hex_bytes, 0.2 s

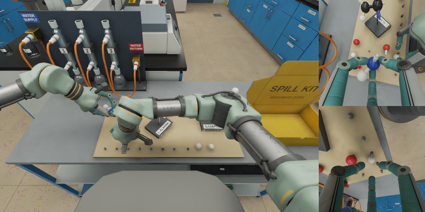R -143 548 297, -27 96 12, -80 -15 -59, 38, tips 0 -27 146, 24 13 146, -23 13 147. L -199 475 395, 51 84 18, 56 -17 -81, 25, tips 0 25 146, 17 -8 144, -17 -8 145. Base. Head 0 48. Camera 1386, 0 75 66, 100 0 0

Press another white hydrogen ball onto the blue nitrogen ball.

8067FC877800800800D288008537E77987CD7DA85B7C07DA800800800800800800EE9800800800800800800800800800800800800800800
